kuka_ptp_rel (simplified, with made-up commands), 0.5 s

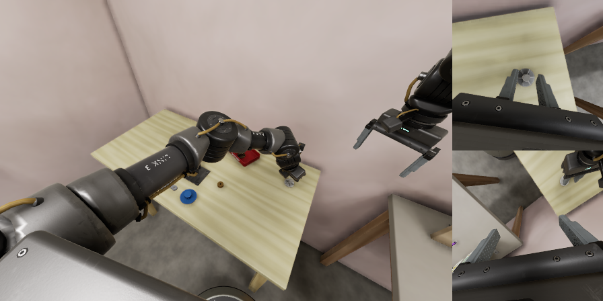R joints 131 26 -134 95 -63 34 -168, 558 -282 331, 0 0 -100, 64 77 0, 110. L joints 82 -12 -113 50 -43 -6 -64, 654 -116 64, 37 -30 -88, -64 -77 0, 34. Torso joints 796. Base. Camera 128 25 675, 68 21 -71, 30 -95 0

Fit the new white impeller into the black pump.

R: PTP_REL {A1 -0.02, A2 -0.05, A3 0.00, A4 -0.05, A5 -0.01, A6 0.02, A7 0.00}
L: PTP_REL {A1 -2.31, A2 -0.84, A3 -1.17, A4 -2.81, A5 1.80, A6 0.27, A7 -1.41}
